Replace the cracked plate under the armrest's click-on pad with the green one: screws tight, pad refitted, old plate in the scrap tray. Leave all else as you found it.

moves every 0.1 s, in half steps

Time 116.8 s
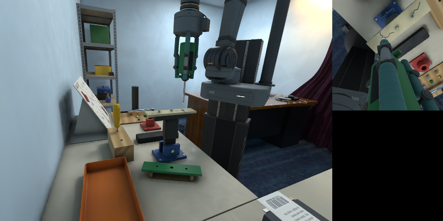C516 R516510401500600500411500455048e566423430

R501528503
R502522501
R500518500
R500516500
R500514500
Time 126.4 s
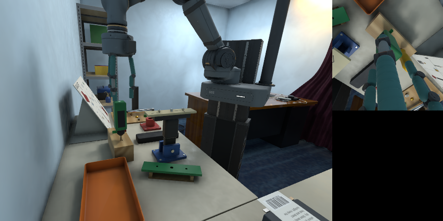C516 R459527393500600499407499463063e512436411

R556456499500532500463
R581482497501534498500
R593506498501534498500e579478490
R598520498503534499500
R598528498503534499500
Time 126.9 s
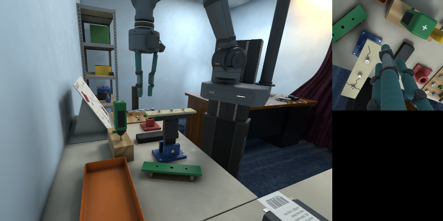C516 R482526392499600499400499494030e532429410

R587530498501532498500
R561528498501528498500
R537524499501522498500
R515516500501512498500
hold
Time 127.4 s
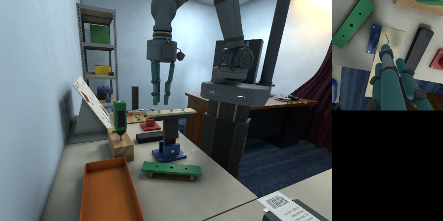C516 R494532392499600500401500514030e542427409

hold
hold
R500518500
R500534500
R500534500
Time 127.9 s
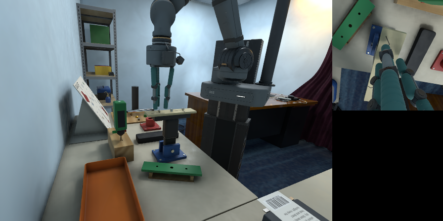C516 R494537392500600500401500514030e540428409

R500526500
R500514500502498501500
hold
R500500500500500500500
R500500500500500500470
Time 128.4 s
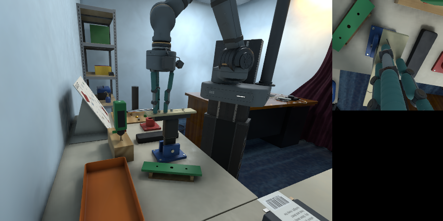C516 R494540392500600500401500513030e538429408

R499500502500500500500
R500500500
hold
hold
hold
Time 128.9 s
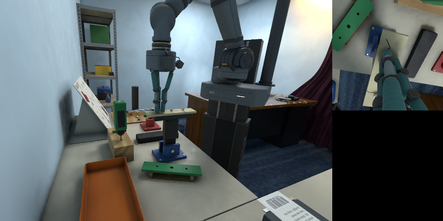C516 R494540392500600500401500513010e538429408

hold
hold
hold
hold
hold
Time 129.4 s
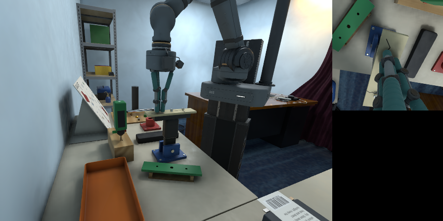C516 R494540392500600500401500513009e538429408

hold
R500484500
R500466500500502500500
R501444496500508500500
R502432490500516500500
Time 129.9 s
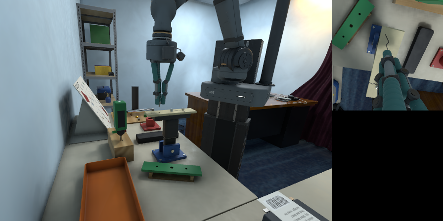C516 R494530392499600500402499518009e542427409

R501448477500520500500
R501478464501524498500
R501520449501524498500
R501554438500524500500
R503576437499524502500
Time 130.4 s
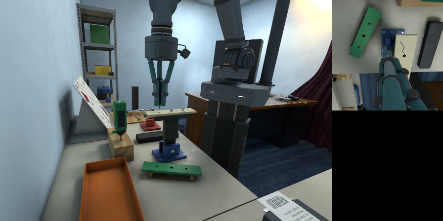C516 R495533379501600501408500539009e541429404

R503586443499524502500
R501592453497524501500
R500598461497524501500
R500602472497526503500
R501600481497524503500
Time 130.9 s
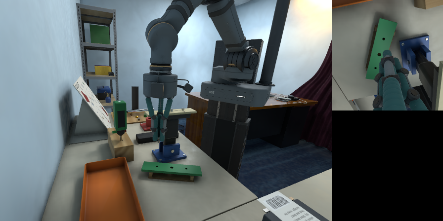C516 R496560368501600501420500560009e531441391

R499584491499520502500
R500564496499516502500e485542483
R498536499e496526494
hold
hold
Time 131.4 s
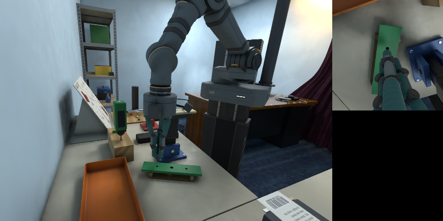C516 R495571368500600500425500567009e527451387

hold
R499518502
R499534504500502500500
R497534501
R498526499
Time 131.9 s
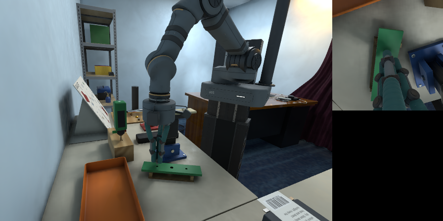C516 R495577368500600500426500567009e524454386

R500520500
R500514500
R500508500
hold
hold
R502504501
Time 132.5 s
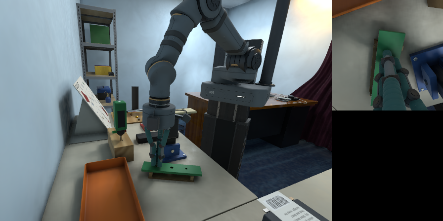C516 R495580368500600500426500567009e523457385

R502510501500500500510
R500508500500500500509
hold
hold
hold
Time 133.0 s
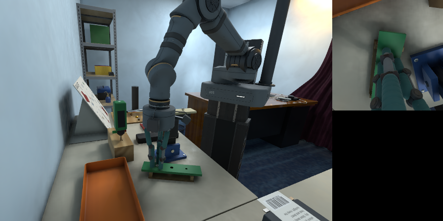C516 R495581368500600500426500567019e523458385

hold
R500468500500506500511
R501434503500512500500
R502410505500518500500
R504402506501522498500
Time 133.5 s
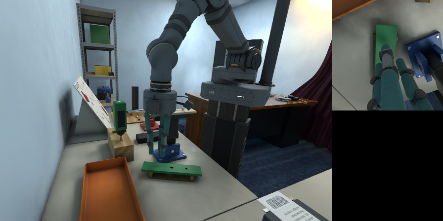C516 R495566369499600500433500575030e527449388

R507398509501524498500
R509398514501524498500
R515400523501524498500
R520404531501524498500
R530416544501524498500
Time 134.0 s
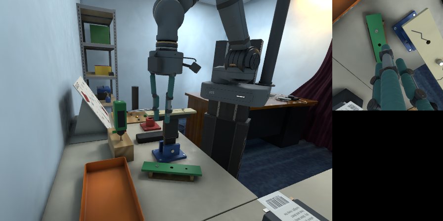C516 R498541373500600499450501586030e541433398

R539430558503524499500
R549454571503524499500
R556478582501524498500
R557492585501522498500
R553498579503522499500
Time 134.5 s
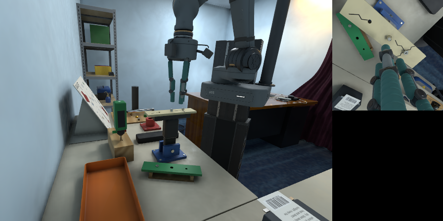C516 R513530395499600499472501596030e559424411

R540508557503520499500
R523514535503516497500
R509512516
R502506505503502499500
hold
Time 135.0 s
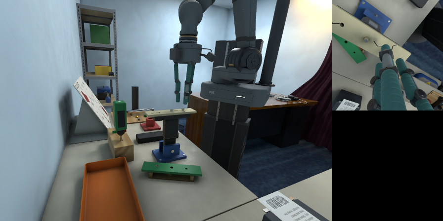C516 R517532402500600500481500598030e563423414

hold
R500516500
R500532500
R500534500
R500528500
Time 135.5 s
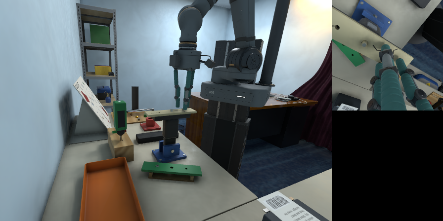C516 R517538402500600500481500598030e560424413

R502516501
hold
hold
R500498500500502500471
hold
